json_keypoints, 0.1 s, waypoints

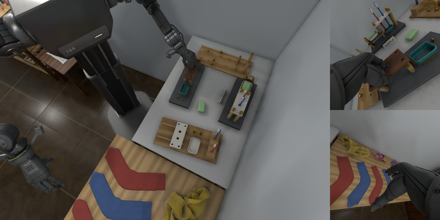R 470 -320 336, 0 0 -100, 100 0 0, 81, tips 13 -10 103, 18 89 104, 3 90 105, -11 90 102, -24 88 86. L 242 415 100, 0 0 -100, -83 -56 0, 9, tips 13 -28 104, 20 -49 105, 6 -49 105, -9 -36 47, -18 -35 42. Base. Camera 748 12 978, -37 15 -92, 54 84 -8
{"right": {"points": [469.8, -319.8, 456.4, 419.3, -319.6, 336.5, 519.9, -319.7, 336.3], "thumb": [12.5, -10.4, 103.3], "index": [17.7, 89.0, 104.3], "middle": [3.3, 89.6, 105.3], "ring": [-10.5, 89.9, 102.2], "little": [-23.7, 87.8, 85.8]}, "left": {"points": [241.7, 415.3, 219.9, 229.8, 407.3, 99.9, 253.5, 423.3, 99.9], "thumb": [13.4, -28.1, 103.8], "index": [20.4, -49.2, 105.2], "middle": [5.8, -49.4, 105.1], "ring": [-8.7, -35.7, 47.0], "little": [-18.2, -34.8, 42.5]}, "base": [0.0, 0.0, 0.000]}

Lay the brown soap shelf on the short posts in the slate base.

{"right": {"points": [469.9, -320.3, 456.1, 419.5, -320.2, 336.2, 520.1, -320.2, 336.0]}, "left": {"points": [242.8, 415.3, 220.2, 233.8, 409.3, 100.3, 250.4, 420.6, 100.1], "thumb": [14.8, -38.9, 100.1], "index": [19.2, -43.3, 103.3], "middle": [5.1, -44.1, 102.7], "ring": [-8.5, -35.4, 47.2], "little": [-17.8, -34.8, 42.4]}, "base": [0.0, -0.1, -0.001]}
